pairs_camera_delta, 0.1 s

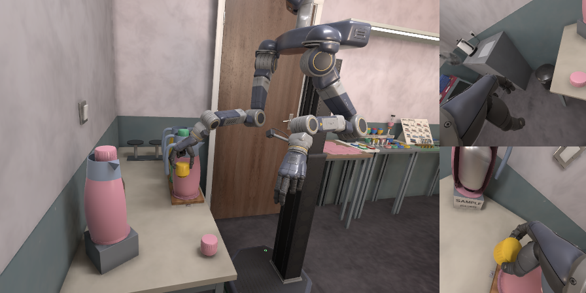R -167 85 1046, -7 95 29, -99 -4 -13, 53, tips 15 11 124, 24 78 125, 6 79 125, -10 43 56, -22 42 51. L 199 153 747, -7 95 29, 45 -23 86, 67, tips 15 -6 124, 24 -87 125, 7 -87 125, -10 -41 65, -22 -39 59. Base. Camera 635, 8 -95 -29

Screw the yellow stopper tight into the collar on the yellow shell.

R: position x=+1 y=-38 z=+2 rotation rx=+0.3 ry=-2.7 rz=-1.4 grip=-15 thumb thumb_x=+3 thumb_y=+28 thumb_z=-5 index index_x=-2 index_y=-15 index_z=-3 middle middle_x=+0 middle_y=-13 middle_z=-3 ring ring_x=+0 ring_y=-1 ring_z=+0 little little_x=+0 little_y=+0 little_z=+0 | L: position x=+1 y=-1 z=+1 thumb thumb_x=+0 thumb_y=+0 thumb_z=+0 index index_x=+0 index_y=-1 index_z=+0 middle middle_x=+0 middle_y=+1 middle_z=+0 ring ring_x=+0 ring_y=+0 ring_z=+0 little little_x=+0 little_y=+0 little_z=+0 | base forward=+0 left=+0 turn_left=+0.0
